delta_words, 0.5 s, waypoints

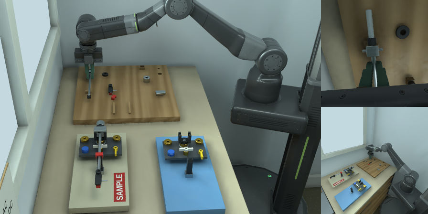R -264 831 1476, 0 100 0, 99 0 11, 8. Base. Camera 888, 2 55 83, 100 -4 0

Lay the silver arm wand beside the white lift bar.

R right 120 up 39 near 153 close 7 B500500500
